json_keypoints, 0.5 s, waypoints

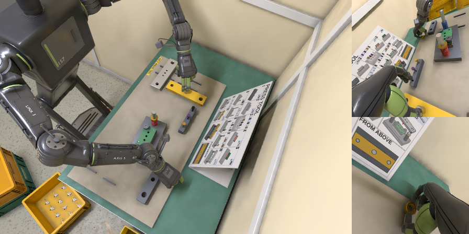R 664 -178 13, 0 0 -100, 100 -8 0, 14, tips 17 26 106, 18 67 108, 6 44 65, -10 41 59, -21 41 53. L 511 206 155, 0 0 -100, -71 71 0, 70, tips 15 -4 124, 24 -89 126, 7 -89 125, -10 -40 66, -21 -40 59. Base. Camera 719 -380 972, -16 44 -88, 89 46 7
{"right": {"points": [664.2, -177.8, 133.4, 646.8, -176.6, 13.5, 680.6, -179.4, 13.4], "thumb": [17.3, 26.1, 106.3], "index": [17.6, 66.5, 108.0], "middle": [6.2, 43.7, 65.2], "ring": [-10.0, 40.9, 58.8], "little": [-21.2, 40.6, 53.0]}, "left": {"points": [511.1, 206.4, 275.1, 479.2, 237.9, 154.9, 542.8, 174.0, 155.2], "thumb": [14.7, -4.0, 124.4], "index": [23.8, -89.0, 125.7], "middle": [6.7, -89.3, 125.5], "ring": [-9.7, -40.1, 65.9], "little": [-21.4, -39.5, 59.3]}, "base": [0.0, 0.0, 0.000]}

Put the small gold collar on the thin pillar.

{"right": {"points": [664.7, -177.3, 141.2, 654.1, -176.6, 21.3, 674.0, -178.3, 21.2], "thumb": [17.1, 28.0, 105.0], "index": [18.3, 61.6, 106.3], "middle": [6.2, 44.7, 64.5], "ring": [-10.2, 41.1, 58.6], "little": [-20.8, 40.7, 52.8]}, "left": {"points": [510.9, 206.3, 275.2, 479.0, 237.9, 155.1, 542.7, 173.8, 155.3], "thumb": [14.8, -3.9, 124.3], "index": [23.7, -89.2, 125.7], "middle": [6.8, -89.5, 125.5], "ring": [-9.7, -40.5, 65.2], "little": [-21.2, -39.5, 59.4]}}
